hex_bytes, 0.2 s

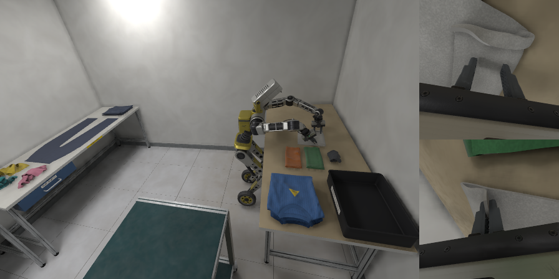R 817 1087 1471, 64 76 -7, -74 64 20, 3. L 897 1078 1606, 8 100 -5, 96 -9 -26, 42. Base. Camera 1913, -7 54 84, 99 13 0

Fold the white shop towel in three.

800800800800800800FFF86780181E8318858009D5800800800
